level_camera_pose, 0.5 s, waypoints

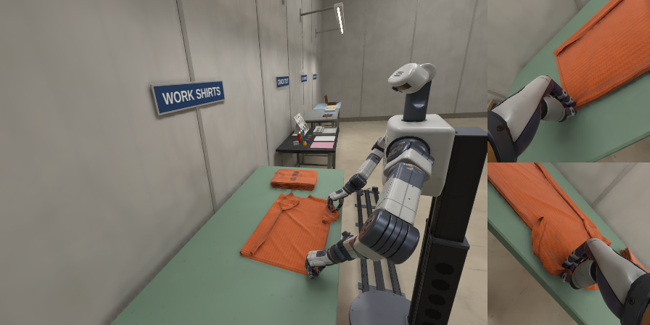R 463 777 1173, -16 99 1, -98 -16 10, 7, tips 15 32 124, 21 53 126, 4 54 126, -12 56 122, -28 62 110. L 215 777 732, -12 99 7, 87 14 -46, 0, tips 15 -36 126, 21 -51 126, 4 -51 126, -13 -47 122, -28 -49 109. Base. Camera 795, -4 33 94, 99 11 0
R616694543484599501402484510007t500500500i500500500m500500500r500500500l500500500 L554694433488599507587514454000t500500500i500500500m500500500r500500500l500500500 B500500500

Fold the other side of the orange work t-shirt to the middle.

R615694543484599501402484510000t500513498i500490497m500492498r500492500l500488500 L553695433488599507588514454000t505460481i497521490m501511495
